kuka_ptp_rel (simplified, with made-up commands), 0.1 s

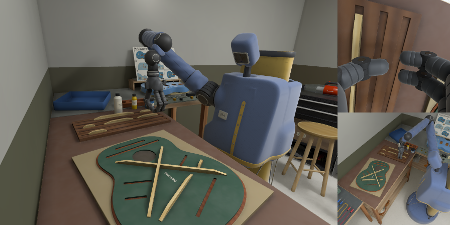R joints 149 48 -117 132 -73 41 79, 517 -217 63, 0 9 -100, -6 99 8, 14, tips 0 -19 159, 15 17 160, -15 17 160. Torso joints 345. Base. Camera 1038 541 377, -60 -73 -33, -78 62 3

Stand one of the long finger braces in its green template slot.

PTP_REL {A1 1.20, A2 2.12, A3 -1.06, A4 0.42, A5 -1.98, A6 -0.11, A7 -1.12}
